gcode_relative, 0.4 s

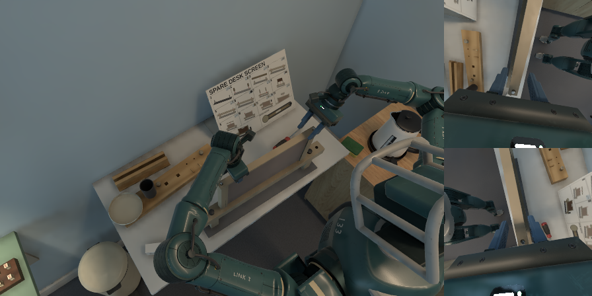R 425 -149 347, 2 50 -87, 100 -2 1, 42. L 431 144 348, 0 -17 -99, -100 2 -1, 42. Base. Camera 98 418 1220, 42 -29 -86, -56 -83 0

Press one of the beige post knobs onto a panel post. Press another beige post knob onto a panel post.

T1 G91 G1 X-0.7 Y-7.6 Z13.5
T2 G91 G1 X-0.1 Y2.9 Z14.7
